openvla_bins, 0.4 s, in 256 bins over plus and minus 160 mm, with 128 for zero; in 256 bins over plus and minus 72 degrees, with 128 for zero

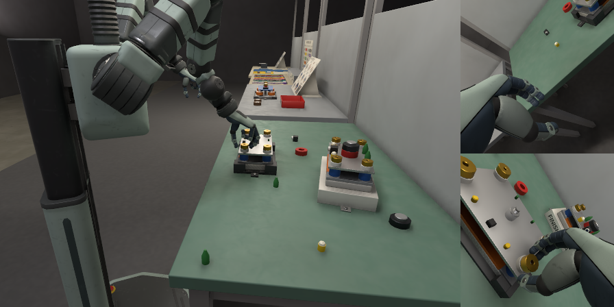R 42 -29 908, -1 93 36, 100 -1 6, 33, tips 12 17 104, 20 62 105, 6 62 105, -8 35 51. L -165 -257 1277, 0 93 36, -100 1 -2, 37, tips 12 -15 105, 20 -64 105, 5 -64 105, -8 -34 55. Base. Camera 1248, 1 -93 -37

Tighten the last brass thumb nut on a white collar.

128 126 128 129 68 104 104 128 128 128 128 128 128 128 128 128 128 127 130 128 128 128 128 128 128 118 128 128 128 128 128 128 128 128 128 128 128 128 128 128 128
